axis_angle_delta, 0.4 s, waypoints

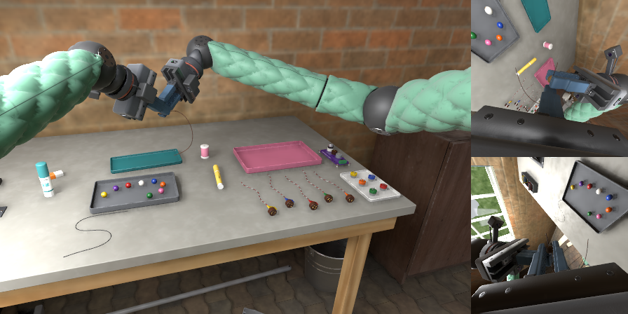R 871 -317 235, -6 83 -55, 4 -55 -84, 15. L 848 -305 242, 0 -80 -60, 13 -60 79, 0. Camera 282 193 480, 52 -73 -44, -81 -58 1

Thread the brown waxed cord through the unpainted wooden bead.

right position: 0.0 0.0 0.0; gripper: 0.0
left position: 0.0 0.0 0.0; gripper: 1.3
